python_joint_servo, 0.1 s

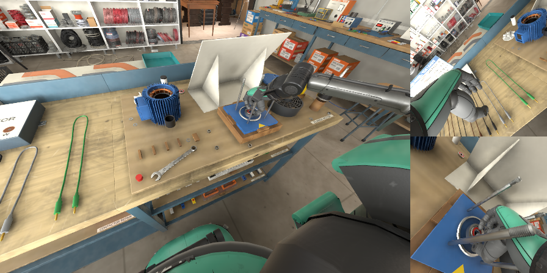R joints 84 99 -83 126 61 -53 34, 444 -403 63, 2 -13 -99, 100 1 2, 2, tips 17 35 104, 18 60 106, 6 43 75, -10 40 66, -21 39 60. L joints 96 97 -51 129 99 -85 25, 377 326 275, 0 0 -100, -98 18 0, 40, tips 15 -19 124, 21 -74 126, 4 -75 125, -12 -75 122, -27 -77 109. Torso joints 230. Base. Head -25 43. Camera 133 -33 416, 56 -31 -77, -41 -91 6
right.servo_j([1.461, 1.736, -1.441, 2.192, 1.073, -0.930, 0.590])
right.gripper.move(0.002)
right.move_thumb(0.017, 0.035, 0.104)
right.move_index(0.018, 0.060, 0.106)
right.move_middle(0.006, 0.043, 0.075)
right.move_ring(-0.010, 0.040, 0.066)
right.move_little(-0.021, 0.039, 0.060)
left.servo_j([1.675, 1.690, -0.889, 2.246, 1.729, -1.477, 0.429])
left.gripper.move(0.040)
left.move_thumb(0.015, -0.019, 0.124)
left.move_index(0.021, -0.074, 0.126)
left.move_middle(0.004, -0.075, 0.125)
left.move_ring(-0.012, -0.075, 0.122)
left.move_little(-0.027, -0.077, 0.109)
torso.move(0.230)
base.move(0.000, 0.000, 0.000)
head.move(-0.431, 0.749)

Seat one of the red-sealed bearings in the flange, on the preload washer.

right.servo_j([1.446, 1.728, -1.459, 2.182, 1.053, -0.913, 0.602])
right.gripper.move(0.006)
right.move_thumb(0.017, 0.032, 0.107)
right.move_index(0.017, 0.061, 0.109)
right.move_ring(-0.011, 0.040, 0.066)
left.servo_j([1.674, 1.677, -0.886, 2.241, 1.723, -1.485, 0.435])
left.move_thumb(0.015, -0.019, 0.125)
